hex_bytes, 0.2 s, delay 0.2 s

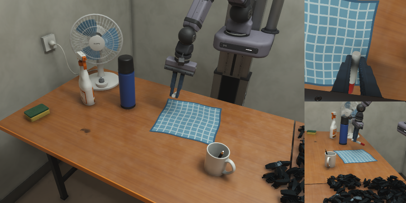R 107 593 951, -13 99 -2, -93 -11 34, 16. Camera 707, 0 56 83, 100 -1 0

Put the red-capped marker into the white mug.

A5E67E7667DF9E57DCFFF
